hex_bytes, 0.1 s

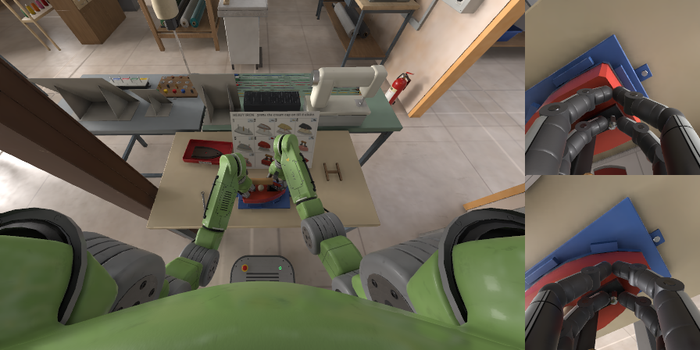R 70 737 374, -6 99 -10, 85 0 -53, 0, tips 18 -7 147, 18 7 147, -18 14 146, -18 -11 147. L -83 737 339, 6 99 10, -85 0 53, 0, tips 18 6 147, 18 -8 147, -18 -12 147, -18 13 147. Base. Head 0 60. Camera 827, 0 87 50, 100 0 0

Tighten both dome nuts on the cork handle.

8008008008067FE83AFFF80085D7BD80076E79D80074C7A98008AC7A27FB8057FF808801839FF78007B97D580086B7BD8008927BE8007727BC800800800800800
